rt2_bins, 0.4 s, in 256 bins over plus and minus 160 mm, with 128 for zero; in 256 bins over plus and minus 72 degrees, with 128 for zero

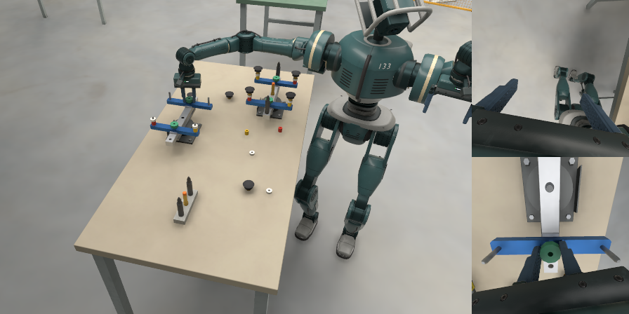R 349 -672 115, -1 -1 -100, 47 -88 0, 32. L 289 300 343, 0 0 -100, 0 -100 0, 110. Base. Camera 1501 198 1065, -65 -36 -67, -49 87 1

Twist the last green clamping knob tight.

0 128 127 129 128 128 67 253 128 128 128 128 128 128 0 128 128 128
